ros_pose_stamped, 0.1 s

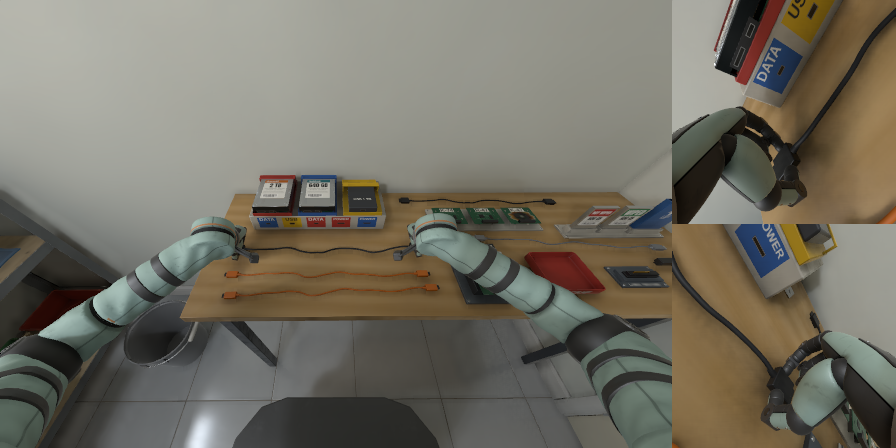R 530 -224 832, 1 -24 -97, 100 3 0, 10, tips 14 23 91, 16 55 92, 5 36 55. L 520 270 831, 0 25 -97, -100 -1 0, 11, tips 14 -23 90, 15 -55 92, 5 -37 55. Base. Head 0 40. Camera 154 0 1348, 67 0 -74, 0 -100 0
right_pose: {position: {x: 0.5296, y: -0.2244, z: 0.8323}, orientation: {x: 0.692, y: 0.712, z: -0.084, w: 0.088}}
right_gripper: {position: 0.0102}
right_thumb: {thumb_x: 0.0143, thumb_y: 0.0228, thumb_z: 0.0905}
right_index: {index_x: 0.0157, index_y: 0.0547, index_z: 0.0920}
right_middle: {middle_x: 0.0051, middle_y: 0.0364, middle_z: 0.0551}
left_pose: {position: {x: 0.5204, y: 0.2702, z: 0.8314}, orientation: {x: -0.705, y: 0.698, z: 0.088, w: 0.088}}
left_gripper: {position: 0.0107}
left_thumb: {thumb_x: 0.0141, thumb_y: -0.0228, thumb_z: 0.0904}
left_index: {index_x: 0.0147, index_y: -0.0552, index_z: 0.0916}
left_middle: {middle_x: 0.0051, middle_y: -0.0369, middle_z: 0.0553}
base: {forward: 0.0000, left: 0.0000, turn_left: 0.000}
head: {pan: -0.001, tilt: 0.691}

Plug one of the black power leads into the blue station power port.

right_pose: {position: {x: 0.5296, y: -0.2220, z: 0.8650}, orientation: {x: 0.692, y: 0.711, z: -0.084, w: 0.088}}
right_gripper: {position: 0.0000}
right_thumb: {thumb_x: 0.0152, thumb_y: 0.0326, thumb_z: 0.0865}
right_index: {index_x: 0.0169, index_y: 0.0436, index_z: 0.0869}
right_middle: {middle_x: 0.0051, middle_y: 0.0369, middle_z: 0.0536}
left_pose: {position: {x: 0.5206, y: 0.2670, z: 0.8637}, orientation: {x: -0.705, y: 0.698, z: 0.088, w: 0.088}}
left_gripper: {position: 0.0000}
left_thumb: {thumb_x: 0.0148, thumb_y: -0.0273, thumb_z: 0.0885}
left_index: {index_x: 0.0152, index_y: -0.0498, index_z: 0.0893}
left_middle: {middle_x: 0.0051, middle_y: -0.0369, middle_z: 0.0542}
